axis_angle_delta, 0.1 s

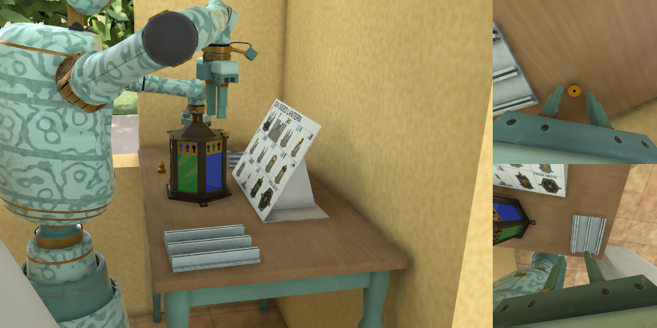R 359 -280 1102, -1 -1 -100, 20 -98 0, 34. L 541 449 826, 0 0 -100, -56 83 0, 44. Base. Camera -42 -1388 1336, 38 88 -29, 92 -39 2

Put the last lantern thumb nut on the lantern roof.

left position: 0.2 0.1 -1.6
base: 0.0 0.0 0.0
